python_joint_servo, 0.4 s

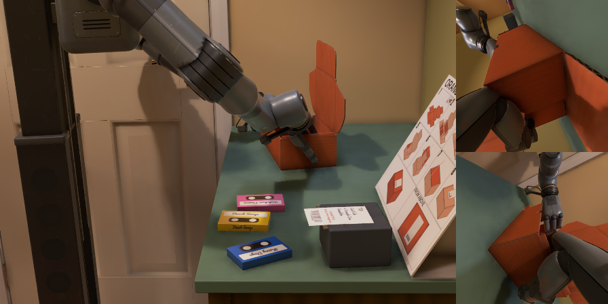R joints 41 36 -83 90 26 -11 -10, 522 57 38, 48 19 -86, -6 98 18, 51, tips 17 14 124, 27 84 125, 6 78 124, -15 78 121. L joints -3 53 -42 101 60 18 -94, 547 252 69, 95 12 -28, -15 98 -10, 0, tips 15 -37 108, 24 -50 108, 6 -45 64, -14 -43 56. Torso joints 770. Base. Camera 243 -1476 544, 4 95 -31, 100 -6 -4
right.servo_j([0.716, 0.630, -1.443, 1.571, 0.454, -0.189, -0.176])
right.gripper.move(0.051)
right.move_thumb(0.017, 0.014, 0.124)
right.move_index(0.027, 0.084, 0.125)
right.move_middle(0.006, 0.078, 0.124)
right.move_ring(-0.015, 0.078, 0.121)
left.servo_j([-0.048, 0.928, -0.733, 1.758, 1.039, 0.311, -1.638])
left.gripper.move(0.000)
left.move_thumb(0.015, -0.037, 0.108)
left.move_index(0.024, -0.050, 0.108)
left.move_middle(0.006, -0.045, 0.064)
left.move_ring(-0.014, -0.043, 0.056)
torso.move(0.770)
base.move(0.000, 0.000, 0.000)

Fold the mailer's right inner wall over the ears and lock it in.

right.servo_j([0.753, 0.612, -1.471, 1.569, 0.453, -0.280, -0.172])
right.gripper.move(0.035)
right.move_thumb(0.017, 0.024, 0.123)
right.move_index(0.027, 0.076, 0.125)
right.move_middle(0.006, 0.070, 0.124)
right.move_ring(-0.015, 0.071, 0.121)
left.servo_j([-0.031, 0.923, -0.763, 1.727, 1.021, 0.350, -1.635])
left.move_thumb(0.021, -0.053, 0.097)
left.move_index(0.023, -0.036, 0.097)
left.move_ring(-0.013, -0.042, 0.057)
